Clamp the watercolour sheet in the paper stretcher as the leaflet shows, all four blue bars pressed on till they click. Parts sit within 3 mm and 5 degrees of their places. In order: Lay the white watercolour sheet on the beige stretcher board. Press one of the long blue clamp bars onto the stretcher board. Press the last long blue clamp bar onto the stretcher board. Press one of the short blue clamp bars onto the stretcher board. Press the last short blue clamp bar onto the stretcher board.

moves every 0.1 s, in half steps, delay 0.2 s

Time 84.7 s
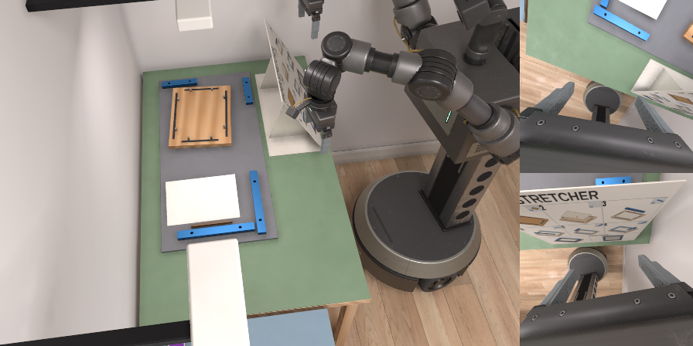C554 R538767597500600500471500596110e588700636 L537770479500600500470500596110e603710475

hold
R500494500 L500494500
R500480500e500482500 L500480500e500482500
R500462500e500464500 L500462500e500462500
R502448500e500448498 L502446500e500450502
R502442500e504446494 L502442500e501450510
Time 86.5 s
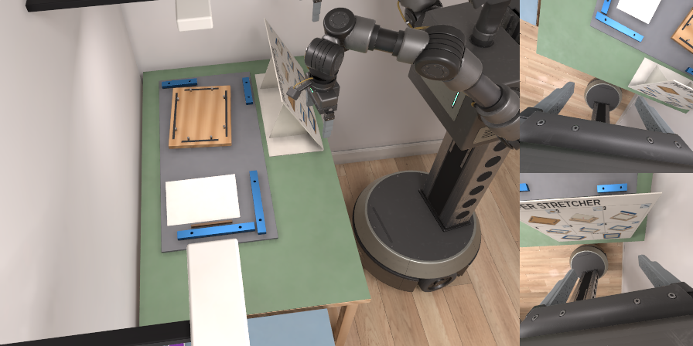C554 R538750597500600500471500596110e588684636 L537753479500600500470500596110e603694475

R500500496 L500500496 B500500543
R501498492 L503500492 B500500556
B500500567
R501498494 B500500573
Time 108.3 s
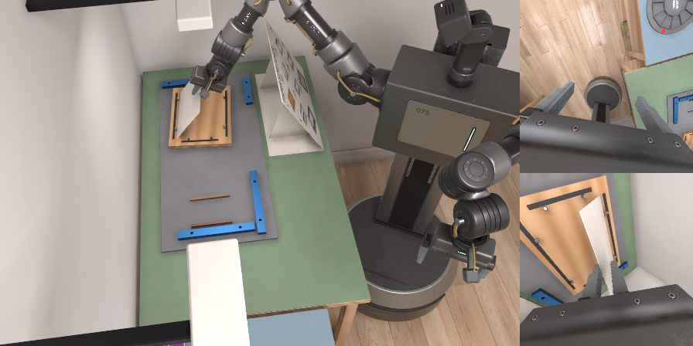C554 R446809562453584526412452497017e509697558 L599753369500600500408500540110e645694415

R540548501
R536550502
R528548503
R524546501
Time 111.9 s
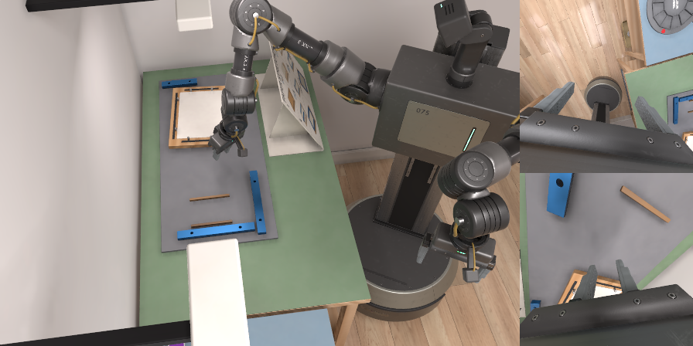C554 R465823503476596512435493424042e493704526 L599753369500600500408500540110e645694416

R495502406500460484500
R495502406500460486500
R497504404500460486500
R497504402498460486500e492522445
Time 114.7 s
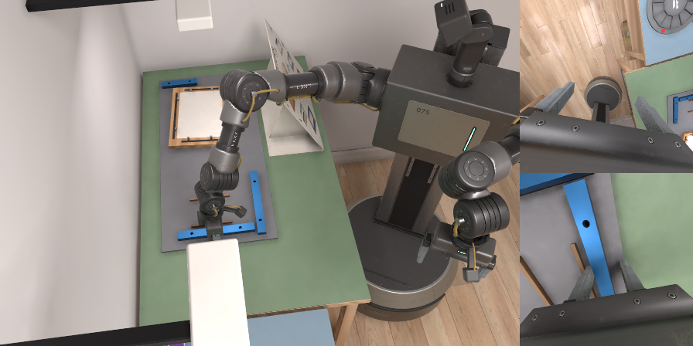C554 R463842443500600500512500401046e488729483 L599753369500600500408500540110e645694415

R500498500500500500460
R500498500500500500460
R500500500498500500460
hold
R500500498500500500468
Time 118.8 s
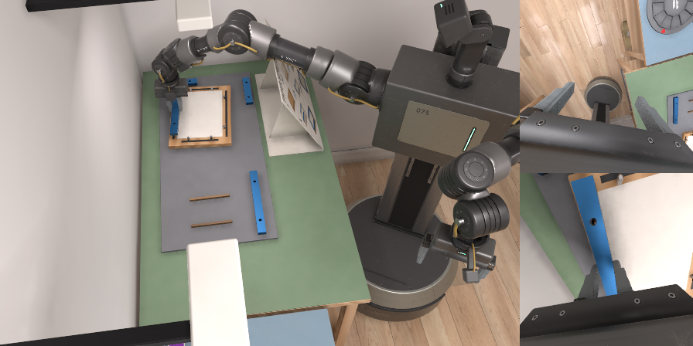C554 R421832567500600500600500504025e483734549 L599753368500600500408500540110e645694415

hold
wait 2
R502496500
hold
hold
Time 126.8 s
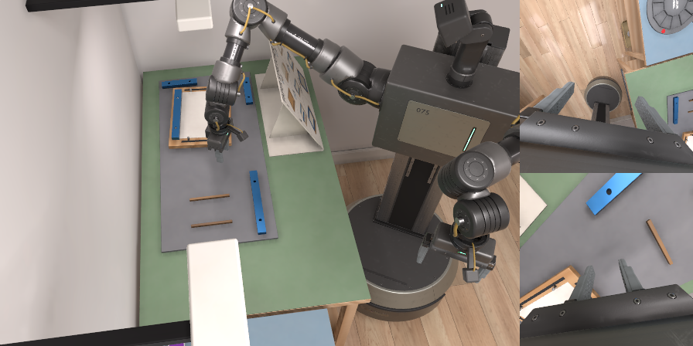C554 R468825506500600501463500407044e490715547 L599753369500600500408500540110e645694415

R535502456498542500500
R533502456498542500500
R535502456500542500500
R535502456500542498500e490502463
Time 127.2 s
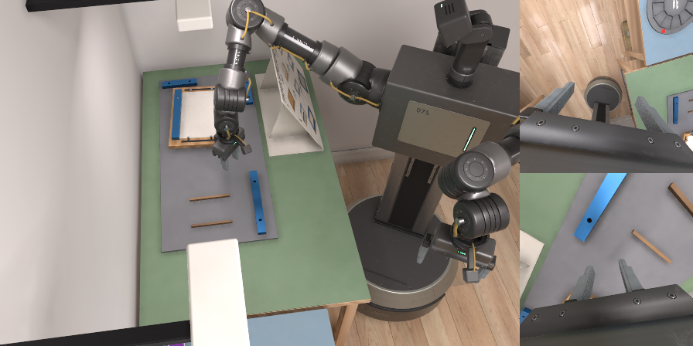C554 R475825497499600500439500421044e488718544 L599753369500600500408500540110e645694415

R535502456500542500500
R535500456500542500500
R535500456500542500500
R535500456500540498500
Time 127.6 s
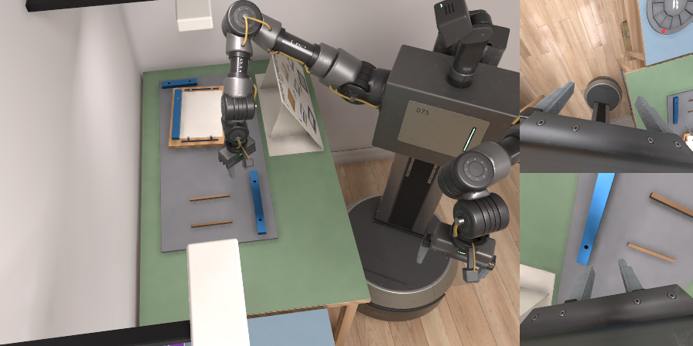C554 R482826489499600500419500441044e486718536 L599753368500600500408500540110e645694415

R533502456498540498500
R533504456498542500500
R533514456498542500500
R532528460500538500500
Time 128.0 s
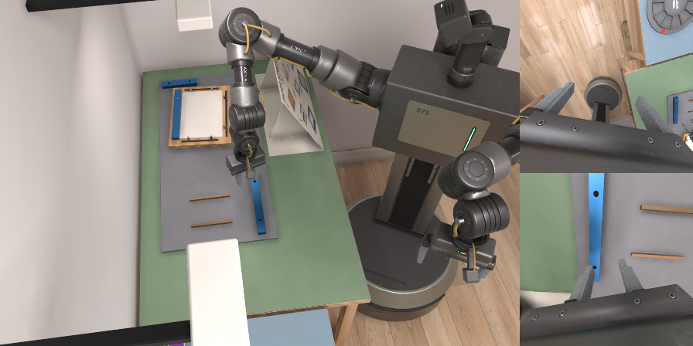C554 R488826480500600500406500466044e485717527 L599753368500600500408500540110e645694415

R525540471500528500500
R512546485
R504538496
R500524500
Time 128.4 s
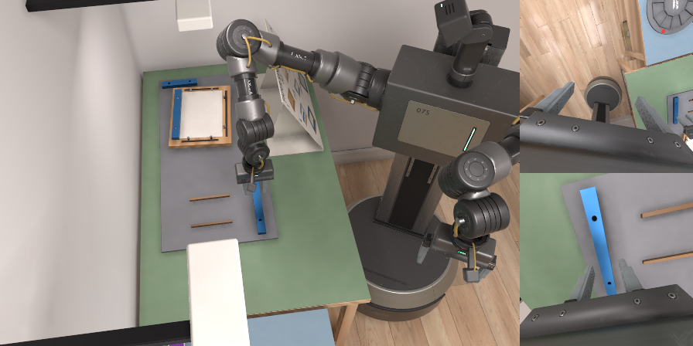C554 R494832473499600501401499488044e484720515 L599753368500600500408500540110e645694415

R500510500
hold
R500500500
hold
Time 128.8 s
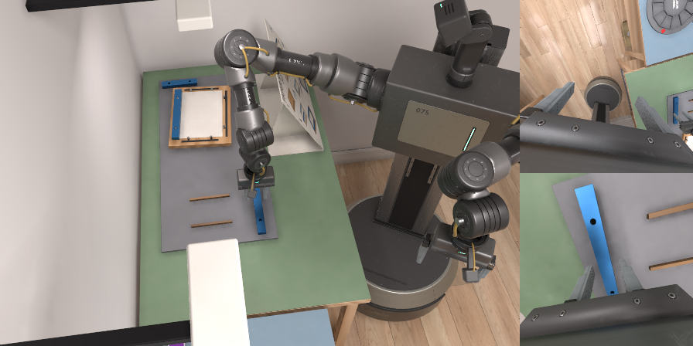C554 R494836473499600500401499488044e483722514 L599753369500600500408500540110e645694415

hold
hold
R504512502500500498500
R506524501
R504530502
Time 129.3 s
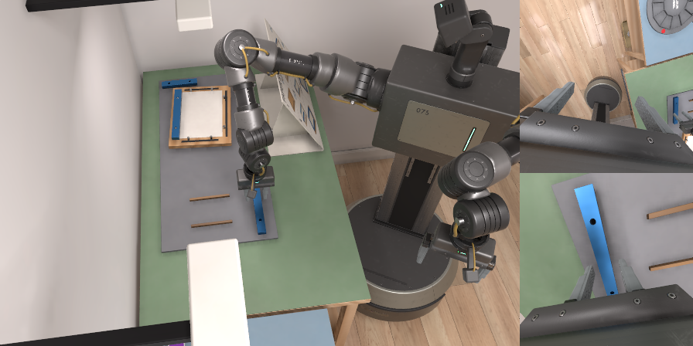C554 R493836473499600500401499488044e483722514 L599753369500600500408500540110e645694415

R502522500
R500514500
R502508500
hold
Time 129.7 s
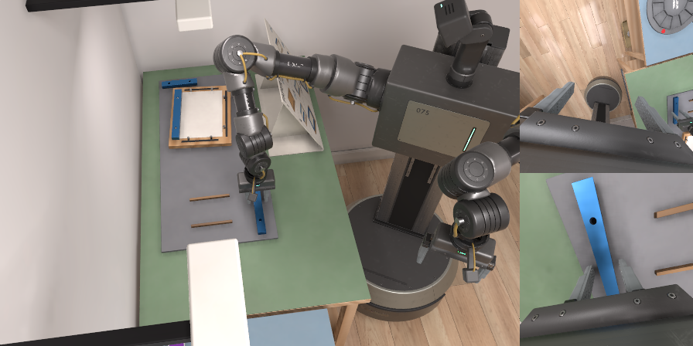C554 R494841473500600500401500488044e482726512 L599753368500600500408500540110e645694415

hold
hold
R500498500500500500460
R500498500500500500460
R500500500500500500460
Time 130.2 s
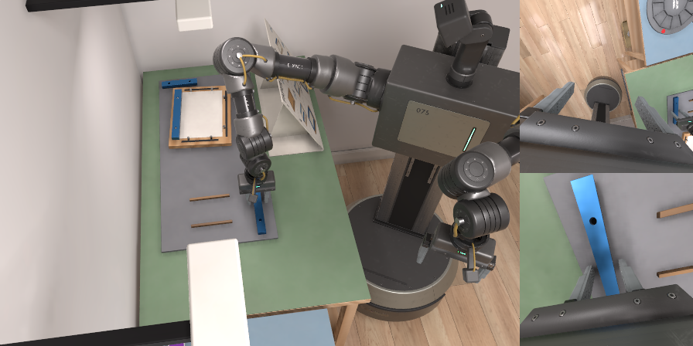C554 R494842473500600500401500488044e482726512 L599753368500600500408500540110e645694415

R500500500500500500460
hold
hold
R500484500
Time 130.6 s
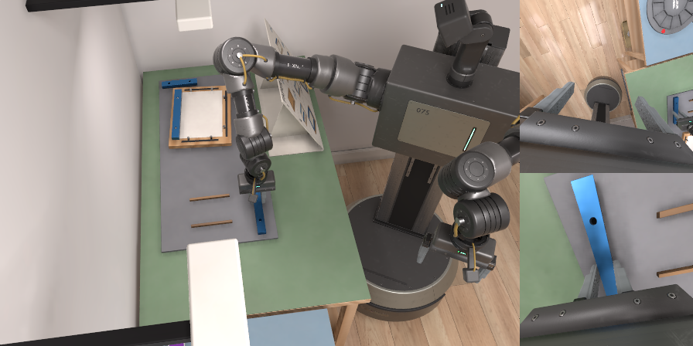C554 R494842473500600500401500488025e482726512 L599753369500600500408500540110e645694415

R500456500
R497428510
R491412531500502500500
R483424562
R472458592500502500500e514496623
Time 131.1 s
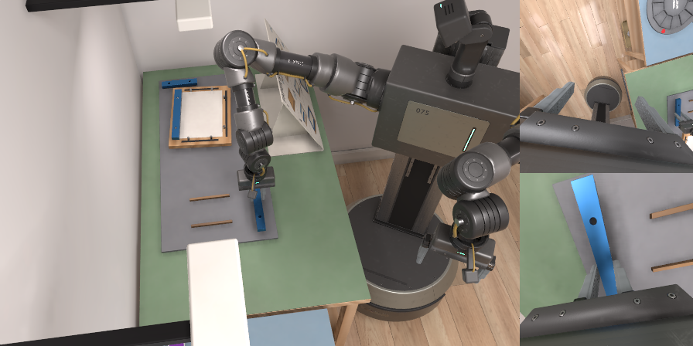C554 R494833474500600500401500488025e484719521 L599753368500600500408500540110e645694415

R464488611500502500500e516512627
R463500615502504500500
R465500615
R467500616
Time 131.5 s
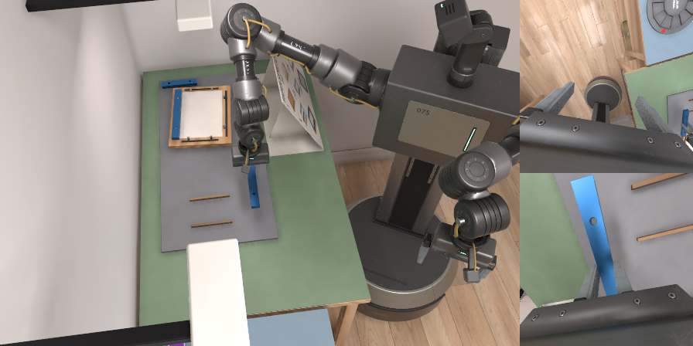C554 R488825492501600499401501490025e487720545 L599753369500600500408500540110e645694415

R467498616502502502500
R465500619500504500500
R465500617500504500500
R465500617
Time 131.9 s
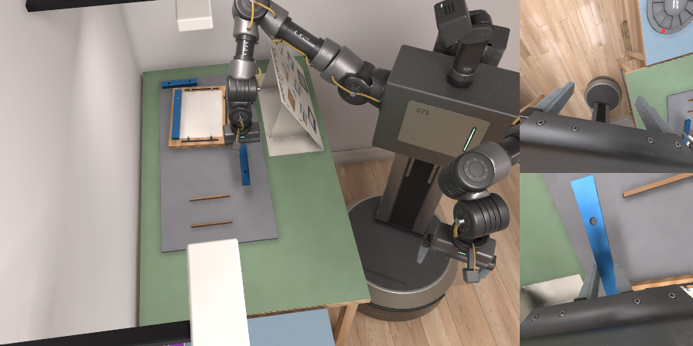C554 R482825514500600500400500491025e497715561 L599753368500600500408500540110e645694415

R465498615502502502500
R463498615502504502500
R465498615
R465498615500504500500
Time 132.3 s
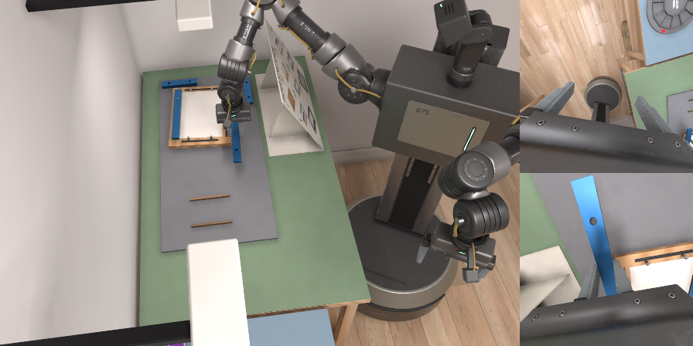C554 R475826536501600500400501493025e505710569 L599753369500600500408500540110e645694415

R465500615
R466504611
R474514590502502500500
R484528554
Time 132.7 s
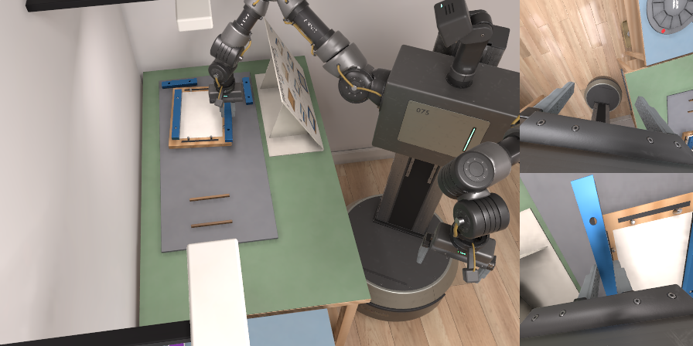C554 R468826558501600499400501495025e509710575 L599753369500600500408500540110e645694415

R493532523
R497522506
R500510502
hold
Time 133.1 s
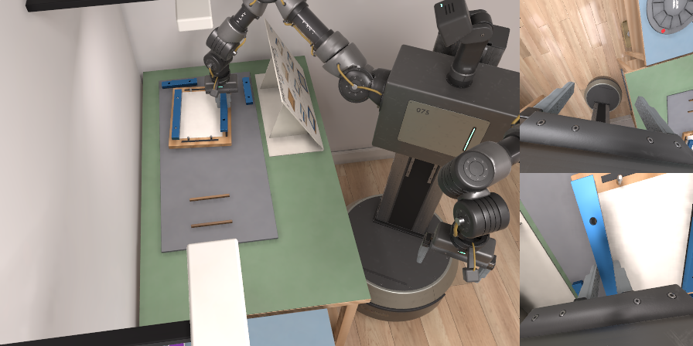C554 R465831569501600500400501496025e507714576 L599753369500600500408500540110e645694415

hold
hold
hold
R500500498
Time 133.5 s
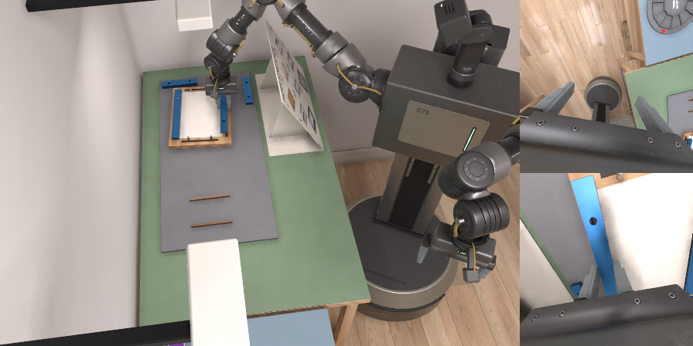C554 R465832569501600500400501496025e507715576 L599753369500600500408500540110e645694415

R500502498498500502500
R500506496
R500508498
R500510498
R500510500
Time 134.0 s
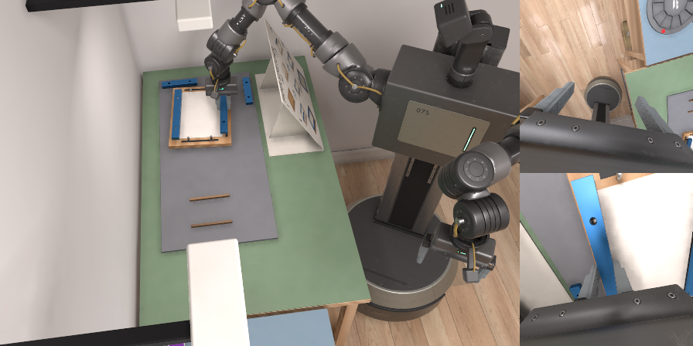C554 R465833568500600499400500496025e507716577 L599753369500600500408500540110e645694415

R500510500
R500510500
R502512500
R502512500
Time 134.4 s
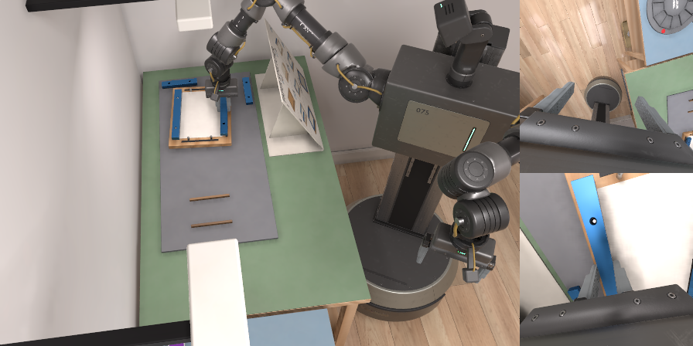C554 R464835568500600499400500496025e506717577 L599753369500600500408500540110e645694415

R502510500
R500508500
R500510500
R500514500
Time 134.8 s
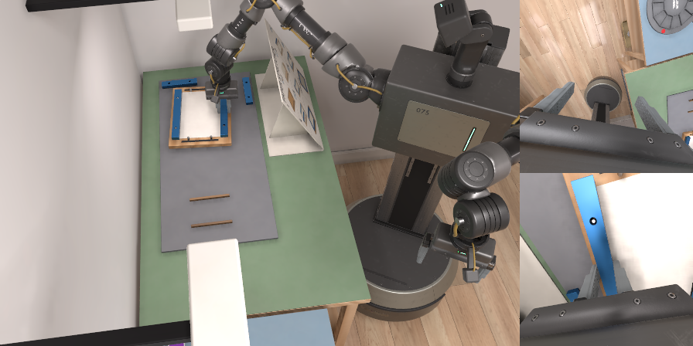C554 R464837568500600500400500496025e505718576 L599753368500600500408500540110e645694415

R502516500
R502520500
R500524500
R498502500
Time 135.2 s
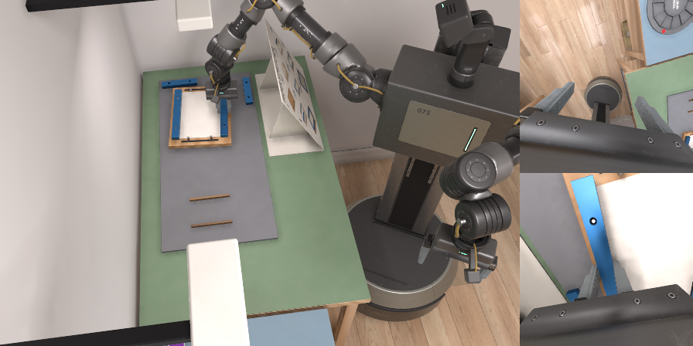C554 R464837568499600500400499496025e505719577 L600753368500600500408500540110e645694415

R500500500
hold
hold
hold
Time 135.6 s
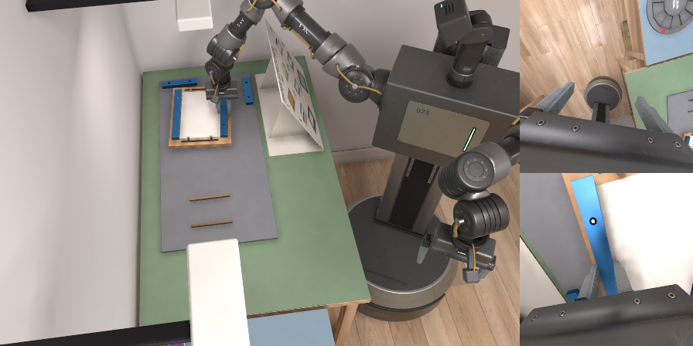C554 R464837568499600500400499496025e505718577 L599753369500600500408500540110e645694415

hold
R502502500500500500519
hold
hold
hold
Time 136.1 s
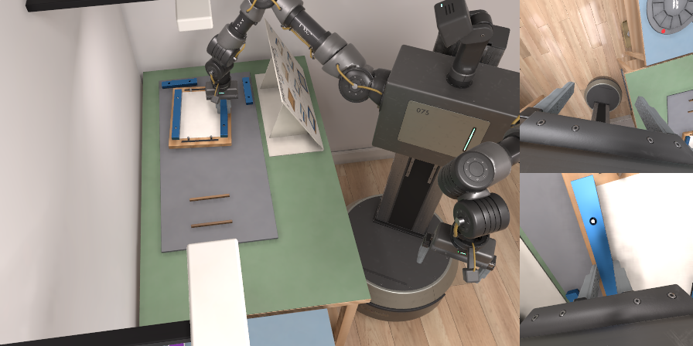C554 R464837568499600500400499496027e505718577 L599753369500600500408500540110e645694415

hold
hold
R500494500
R500470500
R502444504
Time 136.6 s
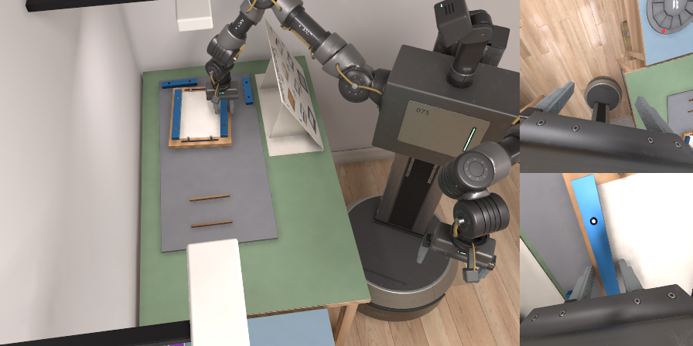C554 R465837568500600500400500496044e505718577 L599753369500600500408500540110e645694415

R515428524500498500500
R528434547500496500500
R541460576500494498500
R549490591500492498503
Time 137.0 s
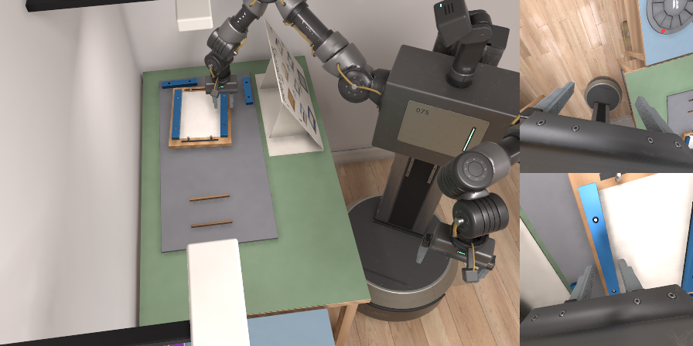C554 R466827571499600500400499495044e512710578 L599753368500600500408500540110e645694415

R554508603500492498500
R554514601500492500500
R552526587502494500500
R545540563502496500500
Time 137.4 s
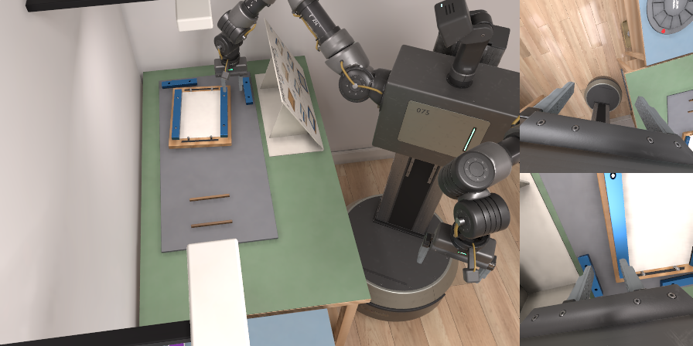C554 R475825588500600499400500490047e521708584 L599753369500600500408500540110e645694415

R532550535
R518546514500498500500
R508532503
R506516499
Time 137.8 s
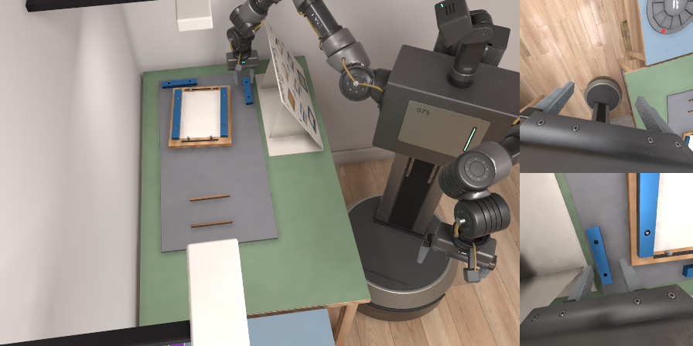C554 R483832599500600500401500488047e522713589 L599753369500600500408500540110e645694415

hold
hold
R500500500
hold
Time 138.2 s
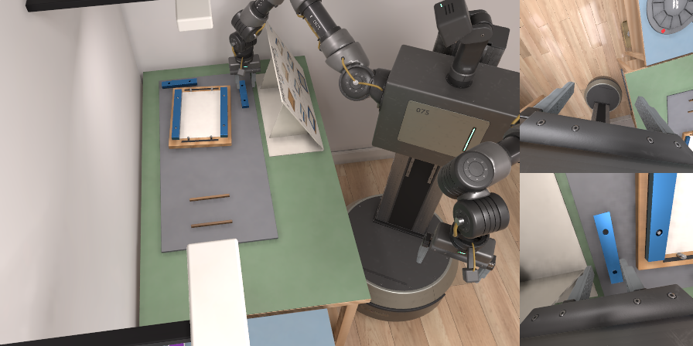C554 R484836599500600500401500487047e522715589 L599753369500600500408500540110e645694415

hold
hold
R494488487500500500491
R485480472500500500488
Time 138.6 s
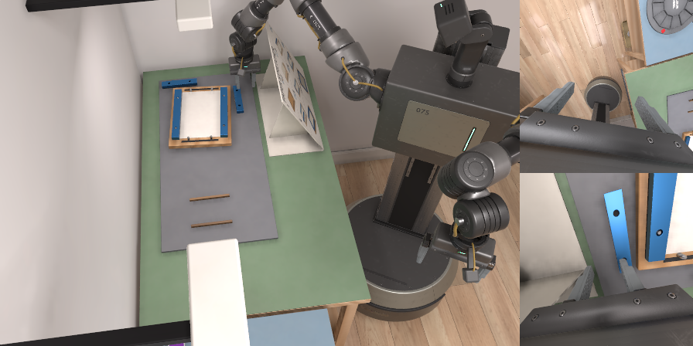C554 R484836599500600500401500487047e522715589 L599753369500600500408500540110e645694415

R475484459
R473498455500498500500
R478510462
R485512476
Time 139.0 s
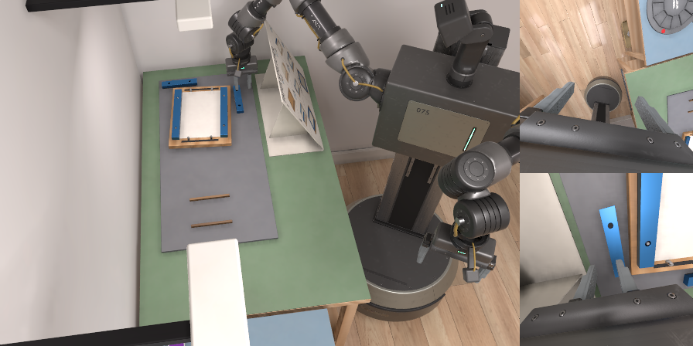C554 R480833593500600500401500487035e519713586 L599753368500600500408500540110e645694415

R493510489
R497506494
hold
R500500498
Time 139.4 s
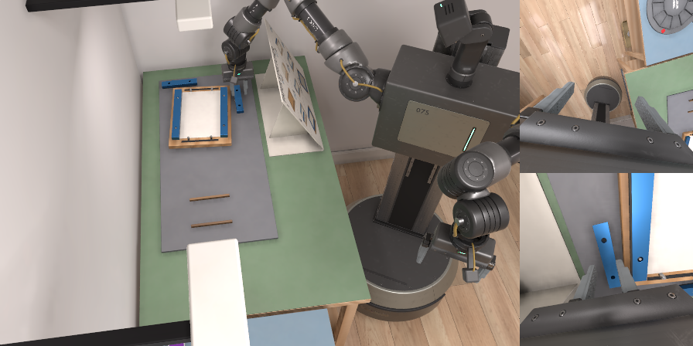C554 R478835589500600500401500486035e517715585 L599753369500600500408500540110e645694415

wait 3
R500500500
R500504496
R497508494
R497508492
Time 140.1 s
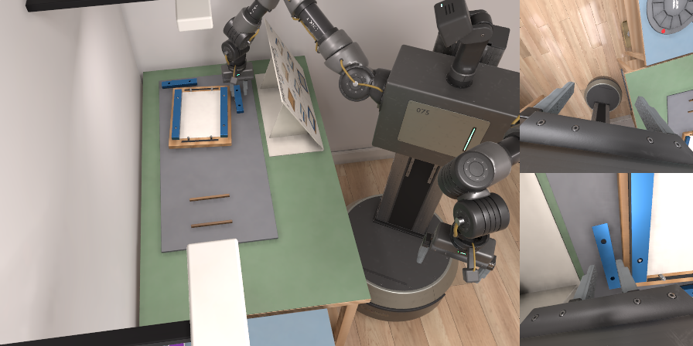C554 R478836589500600500401500486035e517715585 L599753369500600500408500540110e645694415

R497508494
R500510496
R502510498
R502510500
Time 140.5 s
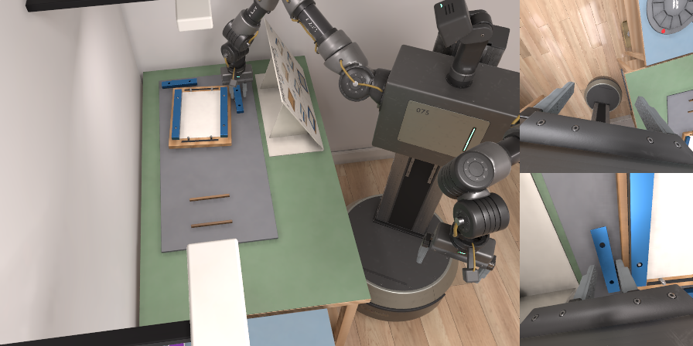C554 R477838588500600500401500486035e515716585 L599753369500600500408500540110e645694415

R500510500
R500510500
R500510500
R500510500
